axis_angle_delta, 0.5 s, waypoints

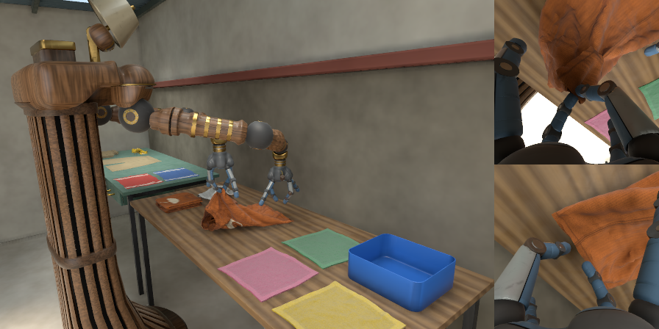R 766 -288 102, 0 0 -100, -9 100 0, 37, tips 0 -28 179, 146 0 157, 0 28 179, -145 0 158. L 454 -216 211, 0 0 -100, 100 -4 0, 0, tips 0 10 176, 116 0 177, 0 -10 175, -115 0 177. Base. Camera -379 -1419 649, 62 75 -22, 77 -64 -4

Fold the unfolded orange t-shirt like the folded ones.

right position: 0.0 0.2 -0.7; rotation: 0.00 -0.02 1.00 15.8; gripper: 3.7; thumb: 0.0 0.0 0.0; index: 0.0 0.0 0.0; middle: 0.0 0.0 0.0; ring: 0.0 0.0 0.0
left position: 0.0 0.0 0.0; gripper: 0.0; thumb: 0.0 -1.5 -1.0; index: 0.0 0.0 0.0; middle: 0.0 2.2 -1.6; ring: -0.1 0.0 0.0
